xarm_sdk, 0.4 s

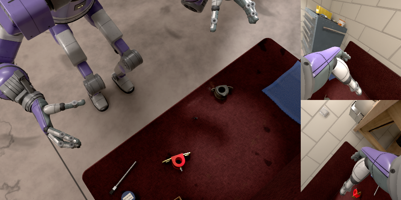R 492 -252 323, 61 78 -14, 78 -62 -2, 96, tips 15 -12 123, 21 106 124, 4 106 125, -13 107 122. L 565 246 421, 79 -36 -49, -45 -89 -7, 96, tips 15 12 123, 21 -106 124, 4 -106 125, -13 -107 122. Camera 859 -232 986, -39 24 -89, 61 79 -6
right.set_servo_cartesian([492.5, -251.7, 323.3, -173.9, -81.8, 45.6])
right.set_gripper_position(850)
right.move_thumb(14.9, -12.0, 123.1)
right.move_index(21.1, 105.6, 124.3)
right.move_middle(3.9, 106.3, 125.3)
right.move_ring(-12.6, 106.7, 121.6)
left.set_servo_cartesian([564.8, 246.3, 421.4, -172.1, -60.4, -33.3])
left.set_gripper_position(850)
left.move_thumb(15.0, 11.9, 123.1)
left.move_index(21.1, -105.6, 124.2)
left.move_middle(4.0, -106.2, 125.3)
left.move_ring(-12.6, -106.9, 121.5)

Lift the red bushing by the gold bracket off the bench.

left.set_gripper_position(799)
left.move_index(18.1, -105.6, 124.3)
left.move_middle(4.0, -74.5, 117.3)
left.move_ring(-12.6, -80.4, 119.0)
